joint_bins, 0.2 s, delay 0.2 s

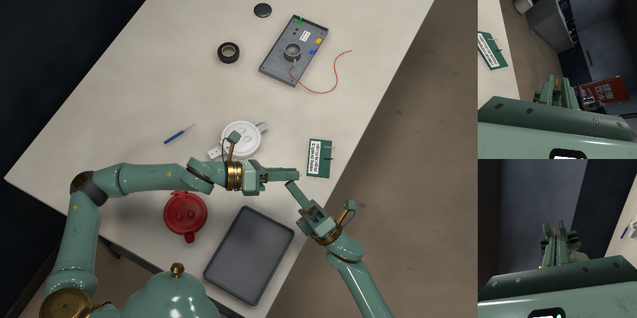R joints 67 42 -54 105 15 31 -71, 608 -64 167, 31 80 51, 45 35 -82, 1. L joints 96 30 -65 108 68 -37 84, 630 -56 184, 47 -87 -16, -48 -41 78, 16. Torso joints 112. Camera 142 -178 1331, 37 20 -91, 41 -91 -3

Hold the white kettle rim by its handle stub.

139 131 123 127 118 124 127 0 145 137 117 119 178 115 92 38 128
